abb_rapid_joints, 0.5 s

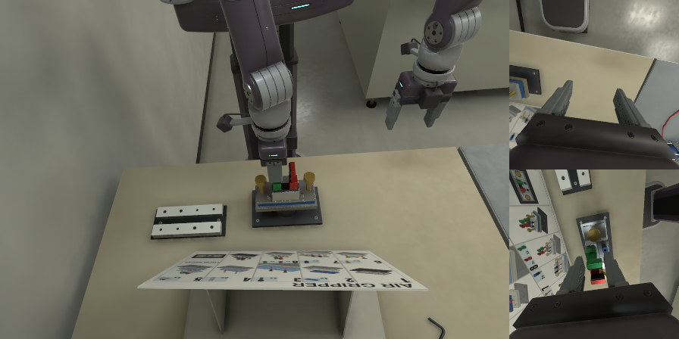R joints -20 44 29 81 0 26 -64, 461 -42 192, 0 0 -100, -99 11 0, 37. L joints 16 42 19 111 1 7 -23, 386 280 192, 1 0 -100, 12 99 0, 76. Torso joints 943. Base. Camera 837 -75 719, -59 -2 -81, 11 99 -10
T_ROB_R: MoveAbsJ [-20.0,44.3,28.5,80.9,0.2,25.9,-63.8], vmax, fine, tool0;
T_ROB_R: g_MoveTo 36.8;
T_ROB_L: MoveAbsJ [15.6,42.5,18.6,111.0,1.1,7.5,-23.4], vmax, fine, tool0;
T_ROB_L: g_MoveTo 75.8;
Set_torso [943.4];
Set_base [0.0,0.0,0.0];

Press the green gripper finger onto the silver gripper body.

T_ROB_R: MoveAbsJ [-19.9,39.9,28.0,83.6,0.1,28.2,-63.9], vmax, fine, tool0;
T_ROB_L: MoveAbsJ [15.6,42.4,18.7,111.1,1.1,7.4,-23.4], vmax, fine, tool0;
